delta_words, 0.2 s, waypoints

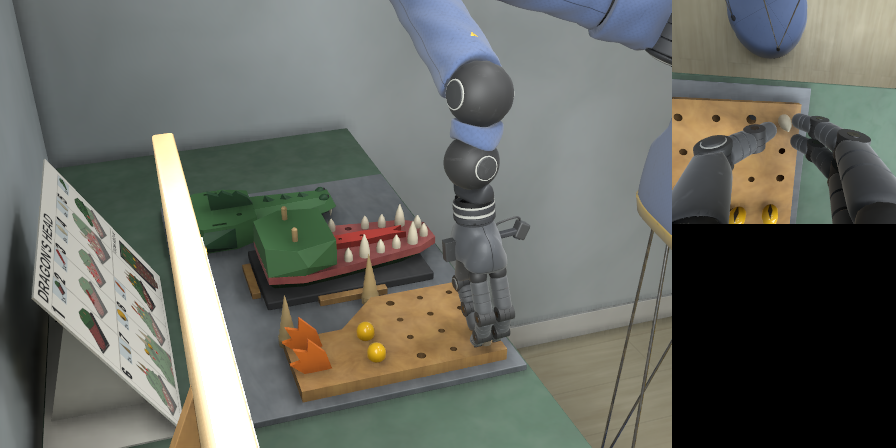R 195 745 1002, 9 99 -10, 27 -12 -96, 19, tips 0 -21 176, 15 20 178, -15 20 178. Base. Camera 809, -2 49 87, 100 3 0

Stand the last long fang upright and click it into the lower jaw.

R down 1 close 14t500507500i500492500m500491500 B500500500
